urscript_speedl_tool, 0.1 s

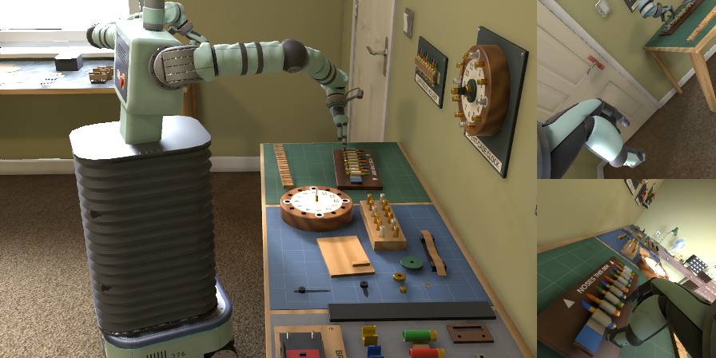R 238 691 1751, 16 98 -8, -14 -5 -99, 30, tips 12 10 105, 12 69 105, 6 37 62. L -263 551 2265, 0 100 1, -100 0 -3, 26, tips 13 -12 104, 13 -66 105, 5 -36 62. Base. Camera 753, 0 42 91, 100 1 0

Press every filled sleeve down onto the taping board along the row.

speedl(in_tool([0.078, 0.085, 0.005, -0.23, -0.63, -0.07]), a=5) # right
rq_move(160) # right
set_thumb([0.000, 0.000, 0.000]) # right
set_index([0.000, 0.000, 0.000]) # right
set_middle([0.000, 0.000, 0.000]) # right
speedl(in_tool([0.002, -0.003, -0.001, 0.00, 0.00, 0.00]), a=5) # left
rq_move(170) # left
set_thumb([0.000, 0.000, 0.000]) # left
set_index([0.000, 0.000, 0.000]) # left
set_middle([0.000, 0.000, 0.000]) # left
set_base([0.000, 0.000, 0.00])
